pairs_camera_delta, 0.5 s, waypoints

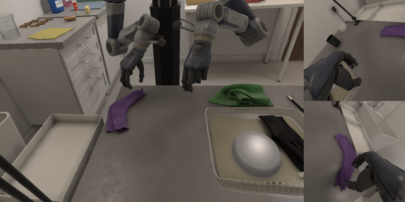R -71 -78 836, 8 80 60, -75 44 -50, 47, tips 15 16 125, 24 78 126, 6 78 126, -10 40 66, -22 40 60. L 136 -59 687, 7 80 60, 44 -57 69, 36, tips 15 -22 124, 24 -72 125, 6 -72 126, -10 -41 66, -21 -39 59. Base. Camera 1267, -8 -80 -60

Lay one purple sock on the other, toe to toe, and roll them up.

R: position x=-14 y=+50 z=-55 rotation rx=-2.0 ry=-21.2 rz=-16.0 grip=-19 thumb thumb_x=+1 thumb_y=+15 thumb_z=-2 index index_x=+0 index_y=-10 index_z=-1 middle middle_x=+0 middle_y=-11 middle_z=-2 ring ring_x=+0 ring_y=+0 ring_z=-1 little little_x=+1 little_y=+0 little_z=-1 | L: position x=+1 y=+0 z=+0 rotation rx=+0.0 ry=+0.1 rz=+0.0 grip=+1 thumb thumb_x=+0 thumb_y=-1 thumb_z=+0 middle middle_x=+0 middle_y=+1 middle_z=+0 ring ring_x=+0 ring_y=+0 ring_z=+0 little little_x=+1 little_y=+0 little_z=-1 | base forward=+0 left=+0 turn_left=+0.0
